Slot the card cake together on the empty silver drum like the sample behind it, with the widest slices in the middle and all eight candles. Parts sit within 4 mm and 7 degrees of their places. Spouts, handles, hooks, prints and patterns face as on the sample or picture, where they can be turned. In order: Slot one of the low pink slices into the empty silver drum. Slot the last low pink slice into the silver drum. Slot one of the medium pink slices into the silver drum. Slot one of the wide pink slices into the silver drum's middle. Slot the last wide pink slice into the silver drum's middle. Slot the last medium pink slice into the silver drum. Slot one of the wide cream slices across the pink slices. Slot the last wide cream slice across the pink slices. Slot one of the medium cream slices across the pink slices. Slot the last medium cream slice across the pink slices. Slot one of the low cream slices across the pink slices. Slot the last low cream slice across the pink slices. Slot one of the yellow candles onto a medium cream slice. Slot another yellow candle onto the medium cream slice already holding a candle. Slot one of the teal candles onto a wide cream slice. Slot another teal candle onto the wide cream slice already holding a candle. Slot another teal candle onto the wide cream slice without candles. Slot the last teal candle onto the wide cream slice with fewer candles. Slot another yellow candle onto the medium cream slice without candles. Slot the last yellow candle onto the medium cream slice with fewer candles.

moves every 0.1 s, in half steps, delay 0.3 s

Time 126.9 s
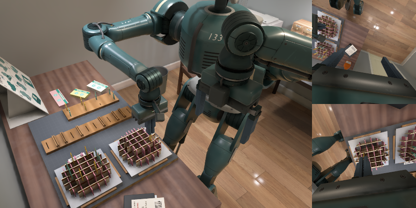C539 R496659403501600501417501444001e447598460 L535600352500600499569499427110e607569352

R498512499
R500510500
R500510500
R500510500
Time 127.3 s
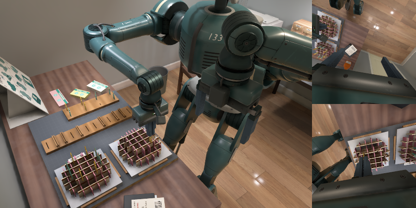C539 R496662403500600503418501443001e448598459 L535600352500600499569499427110e607569352

R500508500
R500506500
hold
hold
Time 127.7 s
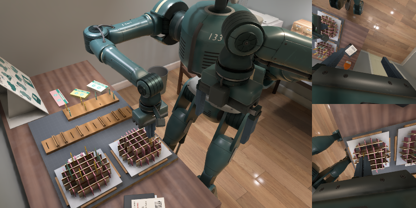C539 R496664403500600502418501443001e448600459 L535600352500600499569499427110e607569352

R500500500500500500517
hold
hold
hold
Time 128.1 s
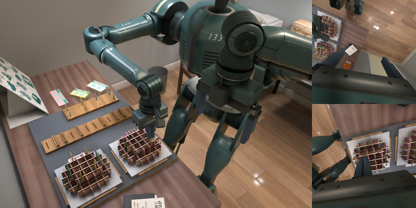C539 R496664403500600502418501443001e448600459 L535600352500600499569499427110e607569352

hold
R500490500
R500474500
R499454502
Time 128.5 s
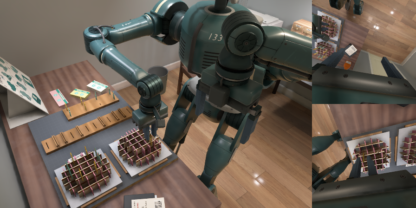C539 R496665403500600502418501443018e448600459 L535600352500600499569499427110e607569352

R495434504
R483436515e490458520
R468456527
R450482544
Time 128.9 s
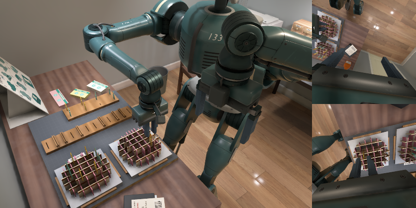C539 R496659403500600502418501443018e448597459 L535600352500600499569499427110e607569352

R431504558
R419516566500502500500
R415518571
R415518571500500500500
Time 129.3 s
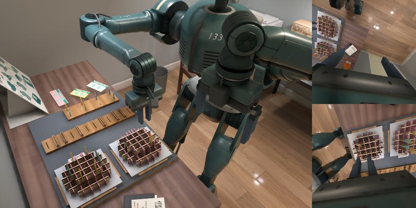C539 R489649409500600502418501443018e443591467 L535601352500600499569499427110e608569352

R416518570
R416518570500500500500
R416516570e495506599
R415516571500500500500e502504599
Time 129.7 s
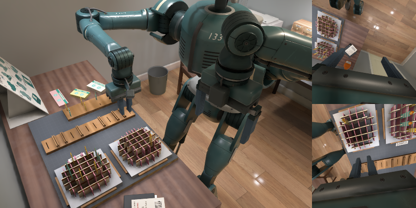C539 R471653424500600502417501444018e435594489 L535601352500600499569500427110e608569352

R416516570e508504594
R415518571
R416516570500500500500
R419518569
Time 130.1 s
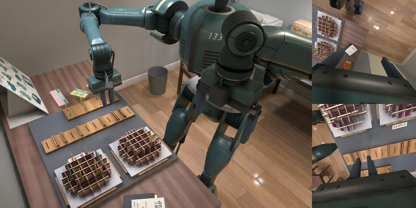C539 R452656439500600501418501443018e433596511 L535600352500600499569499427110e608569352

R421518566
R432528556500500500500
R448544543
R466558526
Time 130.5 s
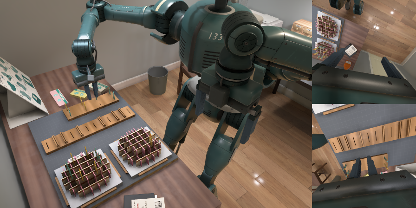C539 R434660454501600501418501443018e437598529 L535601352500600499569499427110e608569352

R486562510
R496554502
R500542500
R500526500
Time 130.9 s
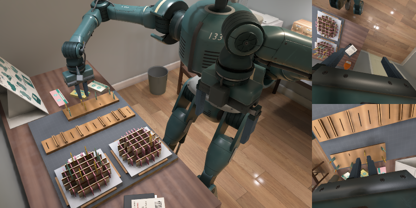C539 R423669464501600500418501443018e440601536 L535600352500600499569499427110e608569352

hold
hold
R501500498498502499481
hold
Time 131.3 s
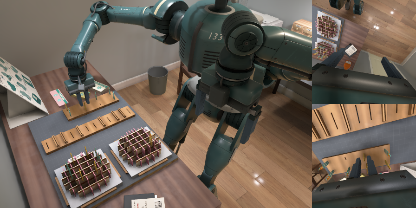C539 R422679464501600501418501443018e439603534 L535600352500600499569499427110e608569352

R500500500500500500500
hold
hold
R500490500
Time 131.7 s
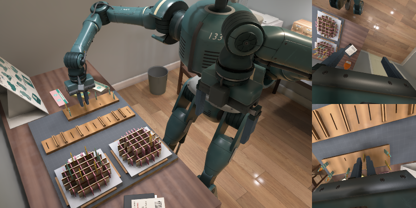C539 R422679464501600500417501444009e439603535 L535600352500600499569499427110e608569352

R500476500e501486506
R502462497
R509450489
R527448473
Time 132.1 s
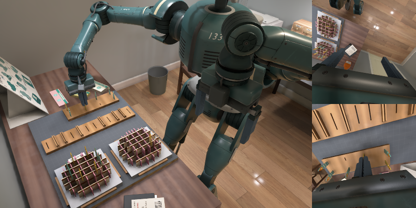C539 R422678464501600500417501444001e439603535 L535600352500600499569499427110e608569352

R546454451
R560464434
R568476425
R572482423e478490424
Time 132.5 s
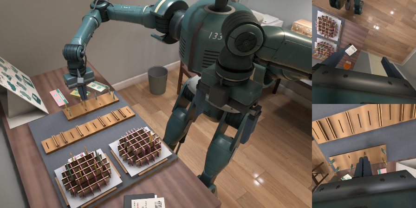C539 R425668461501600500417501444001e439600534 L535600352500600499569499427110e608568352

R572486423e484490418
R572486423e488492416
R572488423500500500500e494492407
R572486423e499492406
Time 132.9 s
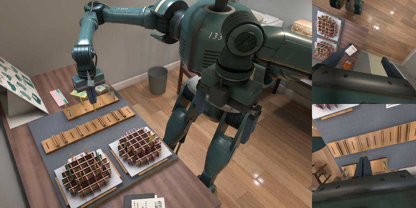C539 R439662446501600500417501444001e435599521 L535600352500600499569499427110e608568352

R572488423
R572488423
R572488423
R572488423
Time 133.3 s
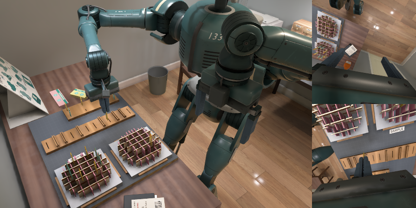C539 R455659429501600501417501444001e433597501 L535601352500600499569499427110e607569352

R572488423
R570494426
R564502432
R548510448
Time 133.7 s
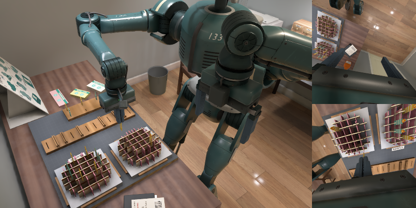C539 R471657412501600501417501444001e437596479 L535600352500600499569499427110e607569352

R526520471
R509518489
R502508497500498500500
hold
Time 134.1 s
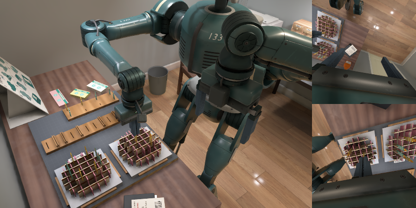C539 R484657398501600501417501444001e445597463 L535601352500600499569499427110e607569352

hold
hold
R500502500502500501500
R498506499503502502500
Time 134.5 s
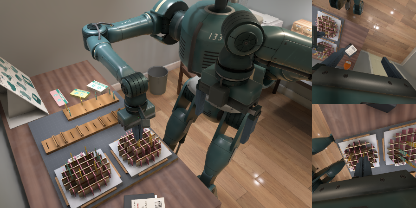C539 R485659397501600501418501443001e447598461 L535600352500600499569499427110e607569352

R499510497503502502500
R501512498
R500510500
R500510500
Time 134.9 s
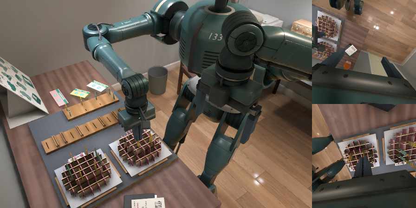C539 R485660396500600502417501444001e447598460 L535600352500600499569499427110e607569352

R500512500
R500512500
R500510500
R499506502
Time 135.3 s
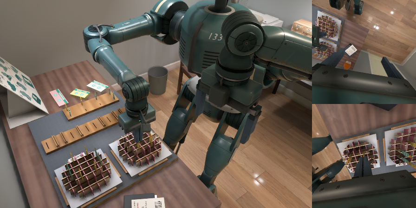C539 R485662396499600503417501444001e448599459 L535600352500600499569499427110e607569352

R500504500
R500502500
hold
hold
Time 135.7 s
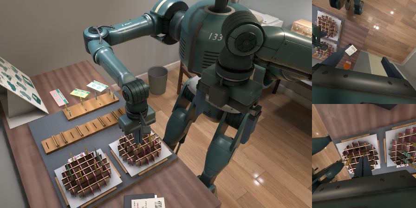C539 R485664396499600503417501444001e448600459 L535600352500600499569499427110e608569352

hold
R500500500500500500517
hold
hold
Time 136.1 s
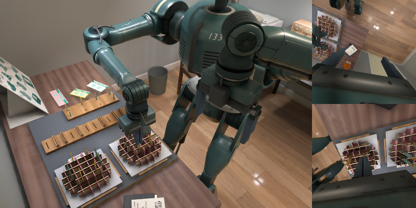C539 R485664396499600503417501444001e448601459 L535600352500600499569499427110e607569352

hold
R500496500
R500482500
R499464502
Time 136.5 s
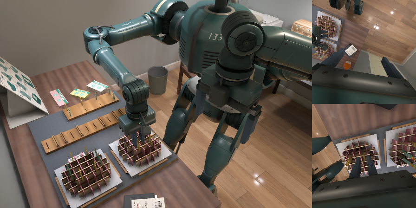C539 R485664396499600503417501444018e448601459 L535600352500600499569499427110e607569352

R498442506
R494432513
R489444528
R482468550
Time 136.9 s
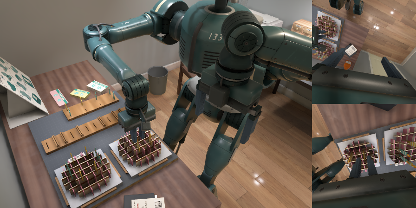C539 R485659397499600503417501444018e447599460 L535600352500600499569499427110e607569352

R471494574500500500500
R463508593e457496591
R460516601500500500500
R461516604500500500500
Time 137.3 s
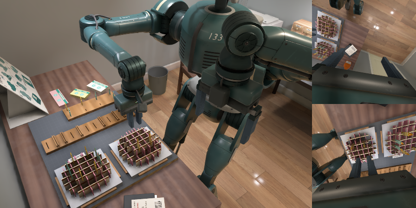C539 R482649405499600502417501444018e444593466 L535601352500600499569500427110e608569352

R462516602
R459516602500500500500
R458516604
R458516604
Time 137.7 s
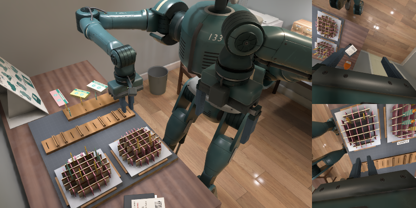C539 R474652426499600501417500444018e435593487 L535600352500600499569499427110e607569352

R461516604501500498500e516508630
R462514602e528506628
R461514604500500500500e544506629
R460516601
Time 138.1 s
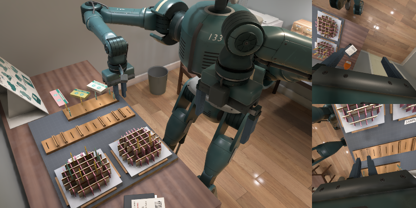C539 R465655449500600501417500444018e434596514 L535600352500600499569500427110e607569352

R462516595
R466522585
R475544565
R484564542500500500500
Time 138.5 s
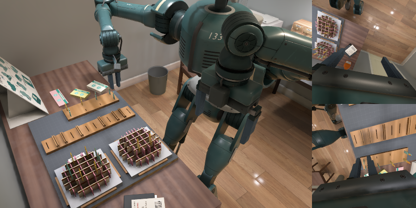C539 R456658471500600500417500444018e443598542 L535601352500600499569499427110e608569352

R490568522
R495560508
R500548500
R501534498
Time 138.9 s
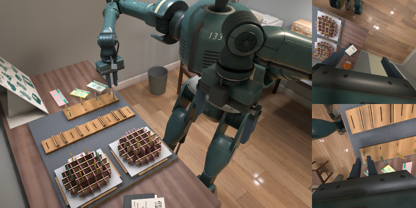C539 R452669483500600500417500444018e453600557 L535600352500600499569499427110e608569352

R500518500
hold
hold
R500500500500500500481
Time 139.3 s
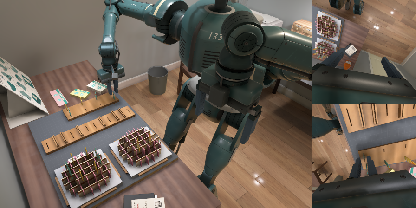C539 R451679484500600500417500444018e452601556 L535600352500600499569499427110e608569352

hold
hold
hold
hold
